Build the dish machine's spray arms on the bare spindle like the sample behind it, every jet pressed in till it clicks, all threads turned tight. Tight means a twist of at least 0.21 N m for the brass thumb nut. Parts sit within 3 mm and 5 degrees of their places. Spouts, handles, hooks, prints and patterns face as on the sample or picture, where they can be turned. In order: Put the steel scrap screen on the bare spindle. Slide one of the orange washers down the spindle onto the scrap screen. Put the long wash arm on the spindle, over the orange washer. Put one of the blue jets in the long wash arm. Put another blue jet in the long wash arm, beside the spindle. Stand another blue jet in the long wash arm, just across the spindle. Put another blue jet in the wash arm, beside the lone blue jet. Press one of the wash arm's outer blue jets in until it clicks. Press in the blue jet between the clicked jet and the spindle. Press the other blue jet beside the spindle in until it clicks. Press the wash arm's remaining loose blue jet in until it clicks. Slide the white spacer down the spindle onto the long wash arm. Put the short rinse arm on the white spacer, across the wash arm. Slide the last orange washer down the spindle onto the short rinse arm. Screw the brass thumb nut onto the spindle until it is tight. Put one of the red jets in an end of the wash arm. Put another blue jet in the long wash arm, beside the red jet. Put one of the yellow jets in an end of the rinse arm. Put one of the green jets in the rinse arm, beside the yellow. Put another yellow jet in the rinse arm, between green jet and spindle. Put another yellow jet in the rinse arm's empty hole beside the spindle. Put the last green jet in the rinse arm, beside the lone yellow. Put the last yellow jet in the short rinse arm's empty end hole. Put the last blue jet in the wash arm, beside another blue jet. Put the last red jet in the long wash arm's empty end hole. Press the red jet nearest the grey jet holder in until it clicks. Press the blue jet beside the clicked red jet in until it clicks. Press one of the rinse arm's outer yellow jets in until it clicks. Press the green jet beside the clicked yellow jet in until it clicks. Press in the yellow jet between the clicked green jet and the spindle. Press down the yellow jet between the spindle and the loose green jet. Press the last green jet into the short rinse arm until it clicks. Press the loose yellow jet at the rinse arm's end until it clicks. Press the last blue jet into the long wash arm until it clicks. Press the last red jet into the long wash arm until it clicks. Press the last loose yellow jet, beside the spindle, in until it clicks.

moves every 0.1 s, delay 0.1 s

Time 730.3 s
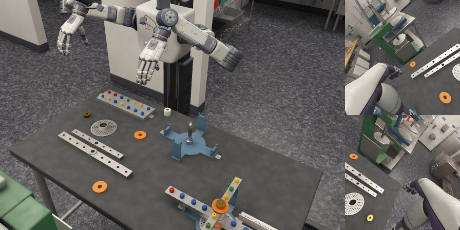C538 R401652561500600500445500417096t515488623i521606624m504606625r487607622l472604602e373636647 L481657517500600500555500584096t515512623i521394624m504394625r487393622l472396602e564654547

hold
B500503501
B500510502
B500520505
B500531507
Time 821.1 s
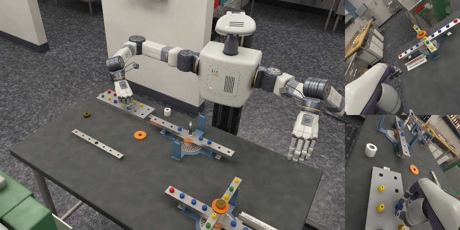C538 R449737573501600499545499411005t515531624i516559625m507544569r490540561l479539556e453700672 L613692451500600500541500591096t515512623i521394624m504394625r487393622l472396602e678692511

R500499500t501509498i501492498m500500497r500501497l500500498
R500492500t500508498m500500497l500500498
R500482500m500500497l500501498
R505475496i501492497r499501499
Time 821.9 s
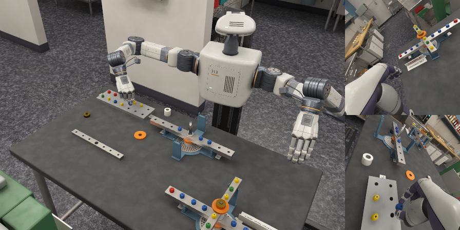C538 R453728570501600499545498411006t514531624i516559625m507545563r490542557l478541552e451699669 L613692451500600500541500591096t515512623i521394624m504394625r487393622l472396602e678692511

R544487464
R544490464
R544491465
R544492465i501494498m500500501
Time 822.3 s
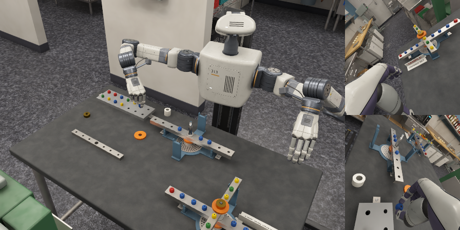C538 R468723556501600499545499411006t514531624i516559625m507545563r490543557l478541552e444697655 L613692451500600500541500591096t515512623i521394624m504394625r487393622l472396602e678692511

R544493465
R545494464
R544496464i501493498e496489445
R545497464e500487443
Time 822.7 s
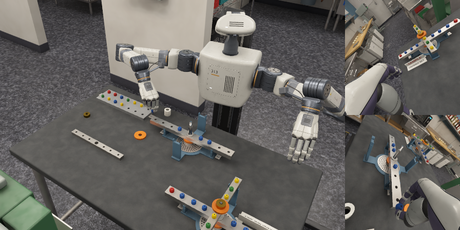C538 R485720543501600499545499411006t514531624i516560625m507545564r490543557l478541552e439695636 L613692451500600500541500591096t515512623i521394624m504394625r487393622l472396602e678692511

R544500464e504487443
R539504469t502507499
R529510477
R517512487
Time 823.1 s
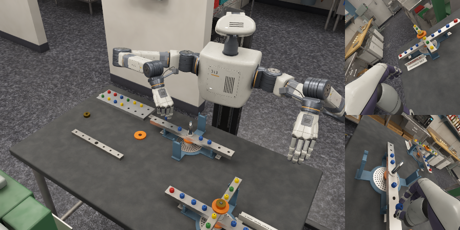C538 R501720529501600499545499411006t515531624i516560625m507545564r490543557l478541551e439690614 L613692451500600500541500591096t515512623i521394624m504394625r487393622l472396602e678692511

R507508494
hold
hold
hold
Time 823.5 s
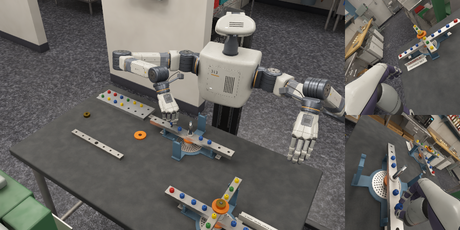C538 R505723525501600499545498411006t515531625i516560625m507545564r490543557l478541551e440691609 L613692451500600500541500591096t515512623i521394624m504394625r487393622l472396602e678692511

R500502500
R499505499
R499508499
R499510499
R500507500
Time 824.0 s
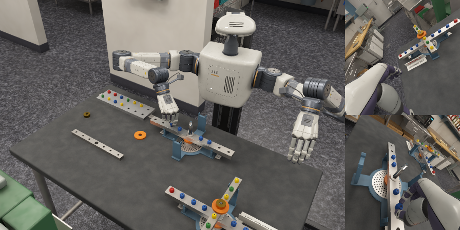C538 R505725525501600499545498411006t515531625i516560625m507545564r490543557l478541551e440692609 L613692451500600500541500591096t515512623i521394624m504394625r487393622l472396602e678692511

hold
Rt500507498
hold
hold
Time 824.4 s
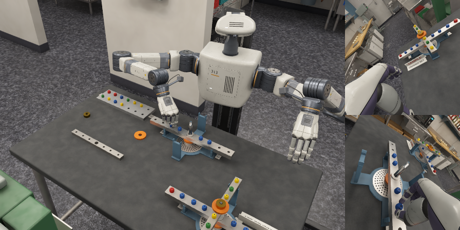C538 R505727525501600498545498411006t515531625i516560625m507545564r490543557l478541551e440692609 L613692451500600500541500591096t515512623i521394624m504394625r487393622l472396602e678692511

Rt500503499i500496499
R500499500t501500500i500499500
R500498500t501498500i500502500
R500495500t501496500i500504500
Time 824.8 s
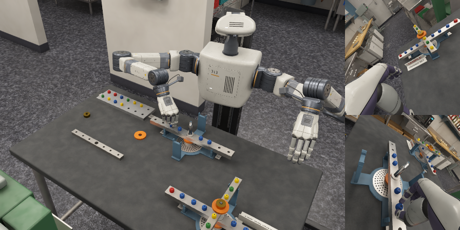C538 R505726525501600498545498411007t515531624i515560625m507545564r490543557l478541551e440692609 L613692451500600500541500591096t515512623i521394624m504394625r487393622l472396602e678692511

R500488500t500494500i500507500m500500502r500499502l500499502
R500481500t500496500m500499505r500498504l500499504
R500484500m499500504r500499503l500499503
Rm499499506r500497504l501499505
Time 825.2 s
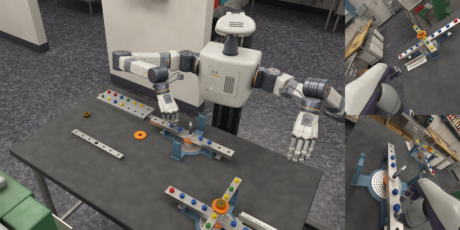C538 R505723525501600498545498411015t515526625i515567626m507545566r490542559l478540553e440691609 L613692451500600500541500591096t515512623i521394624m504394625r487393622l472396602e678692511

Rm499499505r500498504
R500500500m500499504l501499504
Rm500500502l500500502
Rt504502500i499503500m500500502
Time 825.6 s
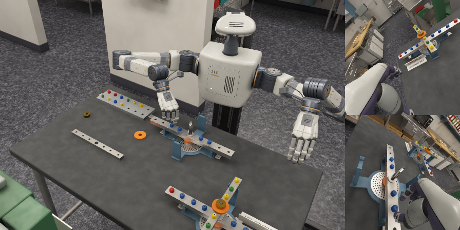C538 R505721525501600498545498411015t515525625i516568626m506543573r491539564l479539559e440690608 L613692451500600500541500591096t515512623i521394624m504394625r487393622l472396602e678692511

Rt527514498i500524500m499501516r500499504l500500501
Rt546534485i504551490m498530547r498507534l500499514
Rt547551469i506560479m497582545r493549556l492521540
Rt522559457i509548474m499602515r488594536l481564538
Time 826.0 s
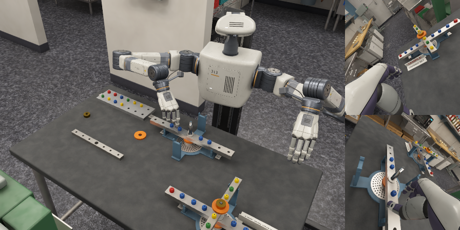C538 R505721525501600498545498411019t552545619i517604623m505554608r492539584l479537567e440690608 L613692451500600500541500591096t515512623i521394624m504394625r487393622l472396602e678692511

Rt497549462i508527480m500578486r490596502l480582511
Rm501533482r500562478l485560489
Rt493509493i501500501m501507494l496523487
Rt496493506i494477519m500478513r503497502
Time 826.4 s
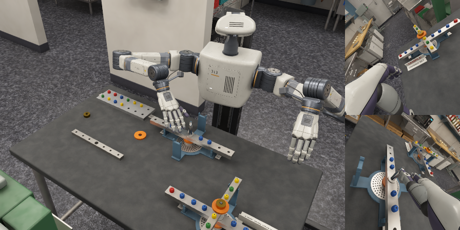C538 R505721525501600498545498411028t560601575i526642599m504648608r480641602l458617591e440690608 L613692451500600500541500591096t515512623i521394624m504394625r487393622l472396602e678692511

Rt493478513i491445529m499430514r503451521l502483509
Rt482465512i492419522m501403481r507409501l512442509
Rt470456501i497434508m502423455r508410462l519424480
Rt472463494m503465455r505447446l515442461
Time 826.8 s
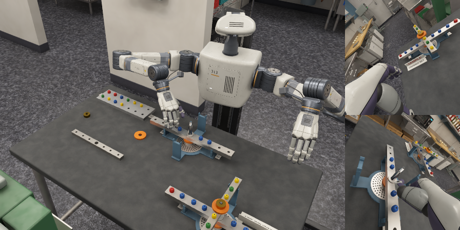C538 R505721525501600498545498411000t547576588i515577629m504561610r487571616l465579603e440690608 L613692451500600500541500591096t515512623i521394624m504394625r487393622l472396602e678692511

Ri501488498m501493478l510478462
Rt491492495i500496499m500499492l503498482
Rt495498497r500500497l501500494
R500499500499500500500t497498498i500497499
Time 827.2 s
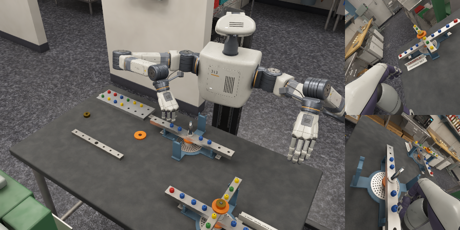C538 R505721525501600498545498411000t524546582i517551625m506544575r490540567l477539561e440690608 L613692451500600500541500591096t515512623i521394624m504394625r487393622l472396602e678692511

R499498501498500499500
R498497502496500498500
R498496503494500497500
R497498503493500497500
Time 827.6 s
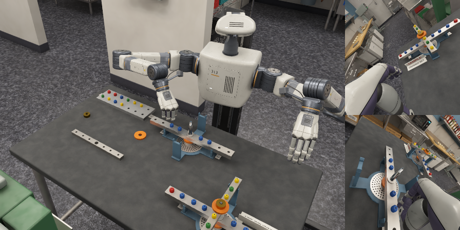C538 R504720525502600495545494411000t521544581i517548625m506544574r490540566l478538560e440691610 L613692451500600500541500591096t515512623i521394624m504394625r487393622l472396602e678692511

R497503502493500496500
R498507502494500496500
R499507502495500497500
R499506501
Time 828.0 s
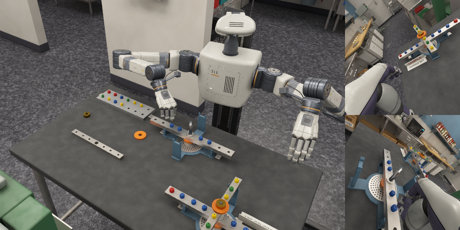C538 R504721526507599486544485412000t521544581i517548625m506544574r490540566l478538560e439694616 L613692451500600500541500591096t515512623i521394624m504394625r487393622l472396602e678692511

R499506501
R500509500
R499513500
R498517501
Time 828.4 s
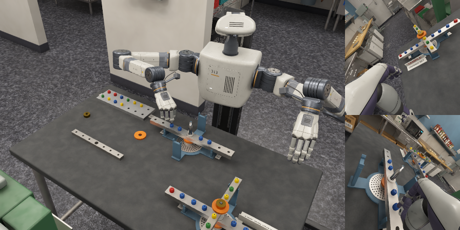C538 R504724526507599485544483412000t521544581i517548625m506544574r490540566l478538560e439695618 L613692451500600500541500591096t515512623i521394624m504394625r487393622l472396602e678692511

R497521502i500499500
R497525501501500500500
R496528501i501500500
R496529501i500501500
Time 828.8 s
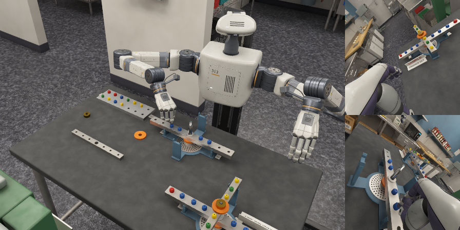C538 R504724526508598481544479413000t521544581i517547624m506544574r490540566l478538560e439696620 L613691452500600500541500591096t515512623i521394624m504394625r487393622l472396602e678692511

R497529501i500501500
R497529501
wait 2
R498515500e501498495
R500502499e501493492
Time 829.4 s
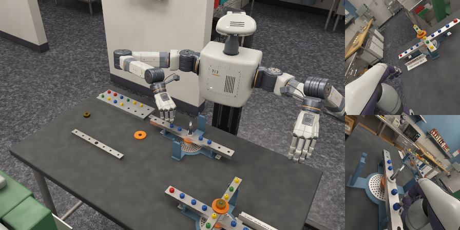C538 R504724526509598480544478413000t521544581i517547624m506544574r490540566l478538560e439697621 L613692452500600500541500591096t515512623i521394624m504394625r487393622l472396602e678692511

R500493499e501492492
R502486499e501493492
R510483495i500501500e502491485
R520488489i500501500e504491474
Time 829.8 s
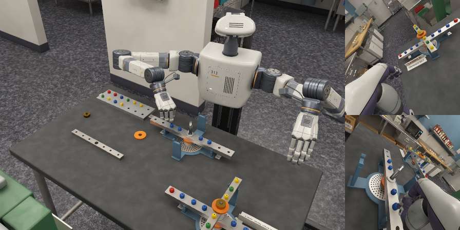C538 R503722526508598484544482412000t521543581i518546624m506544574r490540566l478538560e439695619 L612692451500600501541499591096t515512623i521394624m504394625r487393622l472396602e678692511

R524499485e506494469
R522508485i500501500e505497474
R514511491e503502484
R506510497i500501500e501503494
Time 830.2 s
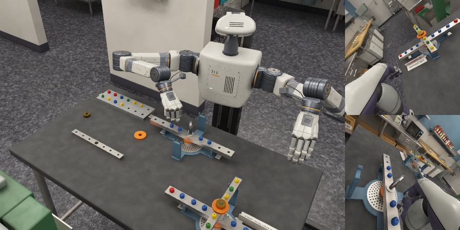C538 R511721521508599485544483412000t521543581i518545623m506544574r490540566l478538560e440692609 L613692451500600500541500591096t515512623i521394624m504394625r487393622l472396602e678692511

R500511500
R499516501i500501500
R498519501
R498523502
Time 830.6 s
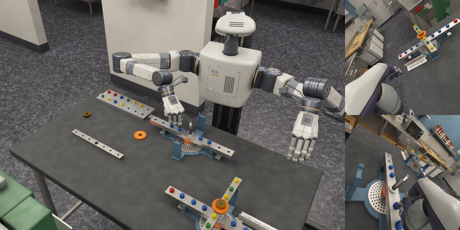C538 R512724520508598484544482412000t521543581i518543623m506544574r490540566l478538560e440694607 L613692451500600500541500591096t515512623i521394624m504394625r487393622l472396602e678692511

R498526502i499502501
R497529501
R497530501i499503501
Ri499504501
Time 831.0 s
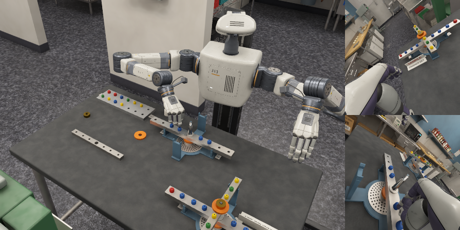C538 R512724520509598480544479413000t521543581i518544623m506544574r490540566l478538560e440695609 L613691452500600500541500591096t515512623i521394624m504394625r487393622l472396602e678692511

Ri499505502
Ri499504501
hold
R498522499i499505502
R500508498
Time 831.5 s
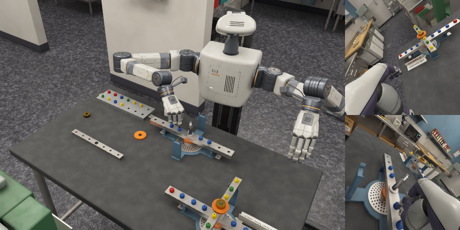C538 R512724520509598480544478413000t521543581i518545623m506544574r490540566l478538560e440695609 L613692452500600500541500591096t515512623i521394624m504394625r487393622l472396602e678692511

R501497498i499506502
R501490498i498508502
R502480498i498509502
R504470499i500502501e503485493
